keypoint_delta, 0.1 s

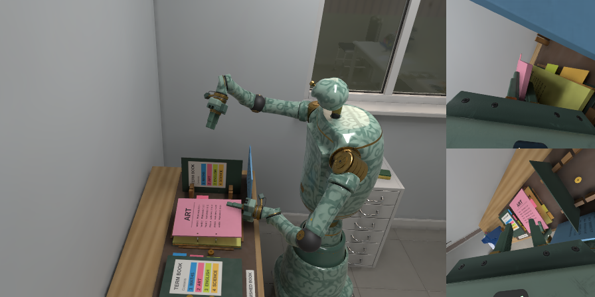R -31 772 1454, -30 82 -49, 43 57 70, 34. L 65 1090 1270, -95 -1 30, 4 99 15, 7. Base. Camera 1193, 2 52 85, 100 -3 0

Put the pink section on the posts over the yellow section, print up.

R500500500 L500506496501494501502507504 B500500500
